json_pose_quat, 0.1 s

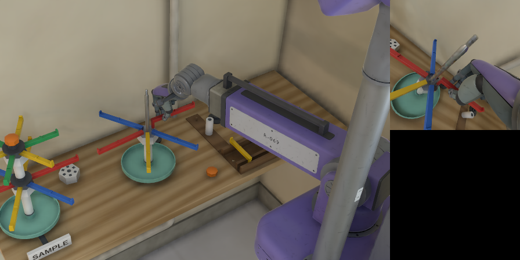R 662 124 189, 2 -1 -100, 100 2 2, 7, tips 15 38 121, 24 60 122, 5 59 122, -8 29 64, -17 31 56. Base. Camera -457 808 1297, 61 -44 -66, -56 -83 3
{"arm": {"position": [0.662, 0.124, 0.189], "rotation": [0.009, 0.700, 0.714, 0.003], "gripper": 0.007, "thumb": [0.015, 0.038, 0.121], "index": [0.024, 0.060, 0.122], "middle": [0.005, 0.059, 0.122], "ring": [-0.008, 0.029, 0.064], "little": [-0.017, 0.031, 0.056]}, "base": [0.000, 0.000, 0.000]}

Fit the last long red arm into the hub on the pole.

{"arm": {"position": [0.661, 0.125, 0.185], "rotation": [0.041, 0.693, 0.719, 0.003], "gripper": 0.000, "thumb": [0.016, 0.055, 0.114], "index": [0.022, 0.051, 0.120], "middle": [0.005, 0.048, 0.117], "ring": [-0.008, 0.029, 0.062], "little": [-0.017, 0.031, 0.058]}}
